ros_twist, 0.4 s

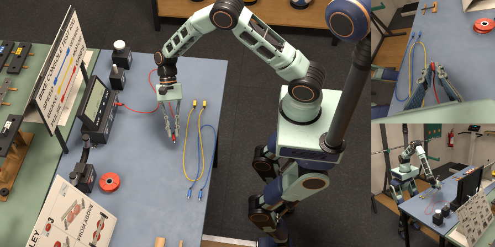R 482 89 68, -17 67 -72, 97 25 0, 11. Base. Camera 207 1069 1523, 13 -57 -81, -99 -17 -4

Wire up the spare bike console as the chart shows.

twist: {linear: {x: 0.057, y: 0.074, z: 0.038}, angular: {x: -0.03, y: 0.02, z: -0.70}}
gripper: {position: 0.000}
cmd_vel: {linear: {x: 0.000, y: 0.000}, angular: {z: 0.000}}
